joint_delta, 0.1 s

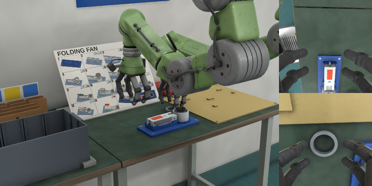R joints -2 4 41 58 134 128 -31, 544 -179 821, 0 0 -100, -98 21 0, 62, tips 19 -39 146, 18 39 146, -18 39 147, -18 -39 146. L joints -13 -18 72 62 109 159 -69, 470 114 929, 1 2 -100, 98 -21 0, 60, tips 19 38 138, 18 -38 139, -18 -38 139, -18 38 138. Torso joints 717. Base. Camera -369 913 1327, 68 -67 -31, -71 -70 -3

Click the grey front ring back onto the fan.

R500515458529498503498501t500499500i500500500m500501499r500500500 L504473553445563424563499t500499500i500500500m500500500r500500500 T505 B500500500
